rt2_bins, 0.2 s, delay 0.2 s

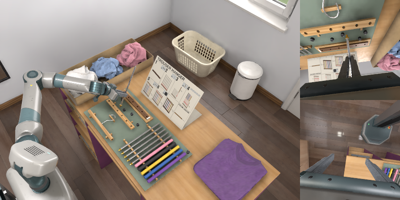R 332 -505 312, 0 0 -100, 0 100 0, 128. L 692 411 140, 69 0 -73, 0 100 -1, 8. Base. Camera 143 -552 1442, 39 49 -78, 79 -62 0

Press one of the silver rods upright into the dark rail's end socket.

0 128 128 128 128 128 128 0 139 150 133 127 101 128 255 128 128 128
